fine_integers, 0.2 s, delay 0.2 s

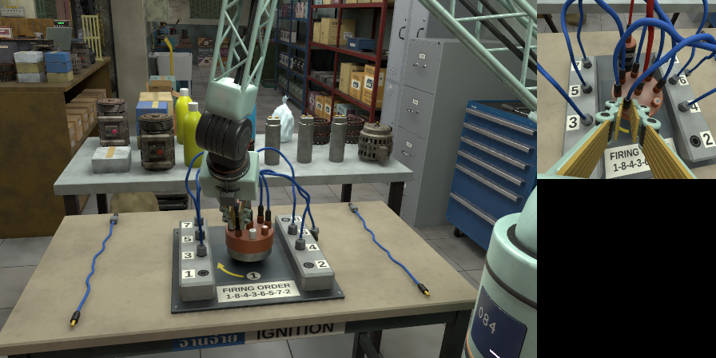R 569 -425 161, -14 -56 -82, -97 24 0, 14. Base. Camera 675 586 655, -17 -92 -35, -99 17 3
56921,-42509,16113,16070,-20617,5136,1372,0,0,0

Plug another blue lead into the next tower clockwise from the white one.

56927,-42793,14665,16248,-20847,4912,0,10,-11,-3
